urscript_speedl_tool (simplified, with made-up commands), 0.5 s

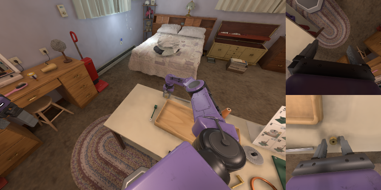R 234 697 641, 0 100 0, -95 0 32, 44. L -471 335 167, 0 100 0, -100 0 -9, 94. Base. Head -32 47. Camera 1485, 0 73 68, 100 0 0

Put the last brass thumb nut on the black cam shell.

right: speedl(in_tool([0.000, 0.000, 0.004, 0.00, 0.00, 0.00]), a=5)
right: rq_move(245)
left: speedl(in_tool([0.000, 0.000, 0.000, 0.00, 0.00, 0.00]), a=5)
left: rq_move(0)
set_base([0.000, 0.000, 0.000])
set_head([0.00, 0.00])
